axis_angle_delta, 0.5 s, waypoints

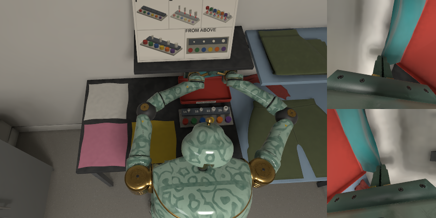R 750 -237 169, 84 0 -54, 54 0 84, 2. L 750 -48 166, 84 -1 -55, -55 0 -84, 2. Base. Camera -40 157 1197, 46 -3 -89, -6 -100 0

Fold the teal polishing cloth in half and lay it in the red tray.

right position: 0.7 0.0 -1.7; rotation: 0.06 1.00 0.01 1.5; gripper: 0.0
left position: 0.8 0.1 -1.6; rotation: 0.02 1.00 0.01 1.6; gripper: 0.0
base: 0.0 0.0 0.0
